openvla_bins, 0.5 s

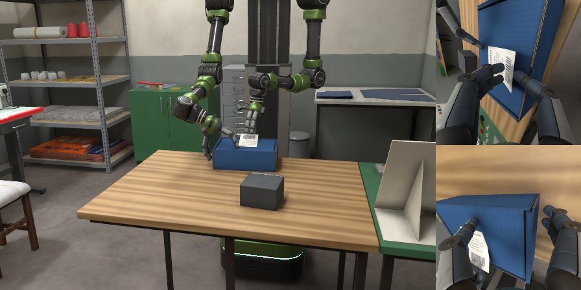R 22 23 1512, 44 88 18, -88 37 31, 109, tips 0 -60 147, 12 66 146, -12 66 147. L 138 -55 1609, -24 88 -42, 14 46 88, 14, tips 0 16 145, 12 -15 147, -12 -15 147. Base. Camera 1344, -2 -95 -30

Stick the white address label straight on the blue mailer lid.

138 126 159 129 128 128 210 128 122 127 128 128 128 128 128 128 130 132 127 192 124 207 25 128 129 128 128 131 128 128 130 128 128 128 128
